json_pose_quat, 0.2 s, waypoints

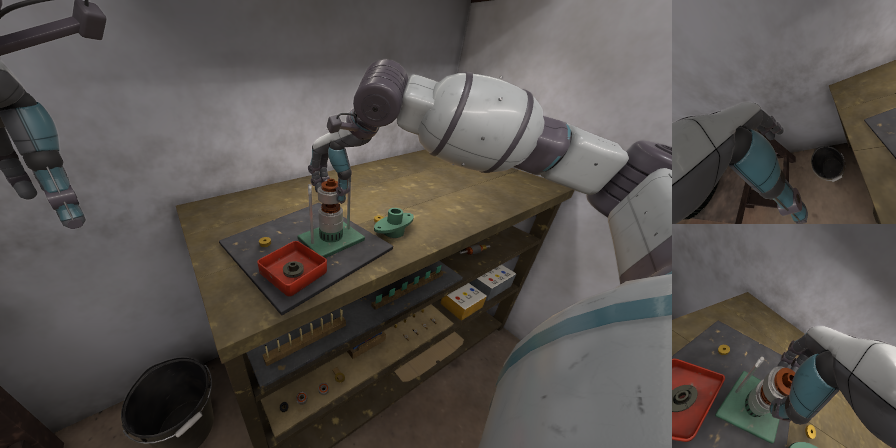R 625 -555 156, 2 -1 -100, 96 -28 2, 50, tips 21 22 153, 34 93 155, 8 91 154. L 722 -110 282, 0 0 -100, -100 0 0, 119, tips 22 14 152, 30 -130 154, 6 -130 154. Camera 234 -71 448, 52 -67 -53, -79 -61 0
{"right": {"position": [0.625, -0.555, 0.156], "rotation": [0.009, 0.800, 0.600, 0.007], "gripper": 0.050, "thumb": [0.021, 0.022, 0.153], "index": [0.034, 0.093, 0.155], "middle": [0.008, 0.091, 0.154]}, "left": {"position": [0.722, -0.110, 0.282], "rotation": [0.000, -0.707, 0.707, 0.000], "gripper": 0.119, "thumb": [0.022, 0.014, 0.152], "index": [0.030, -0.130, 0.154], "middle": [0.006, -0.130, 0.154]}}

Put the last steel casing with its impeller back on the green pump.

{"right": {"position": [0.624, -0.555, 0.156], "rotation": [0.009, 0.799, 0.601, 0.008], "gripper": 0.035, "thumb": [0.025, 0.059, 0.143], "index": [0.032, 0.073, 0.150], "middle": [0.008, 0.073, 0.149]}, "left": {"position": [0.721, -0.109, 0.282]}}
